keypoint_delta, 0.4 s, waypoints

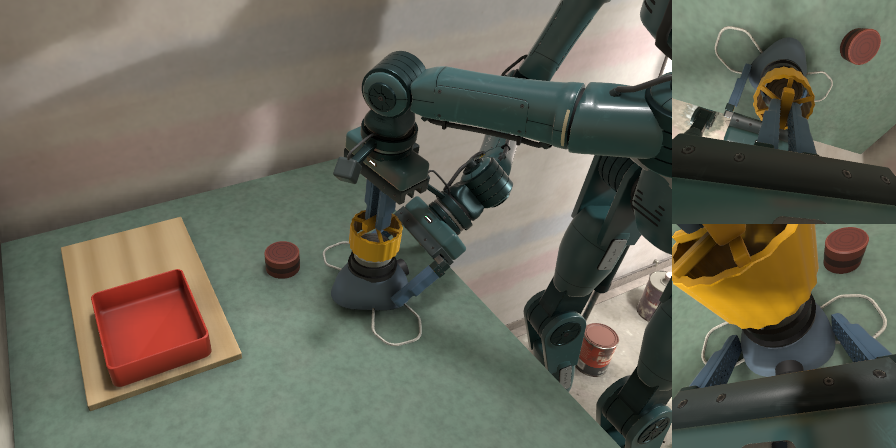R 70 622 683, -75 56 -35, -42 0 91, 107. L 59 504 671, -4 99 11, -62 -11 77, 11. Base. Camera 649, 0 61 79, 100 0 0

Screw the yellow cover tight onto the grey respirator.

R500501500495503513505501491 L501520497506500495492498511 B500500500
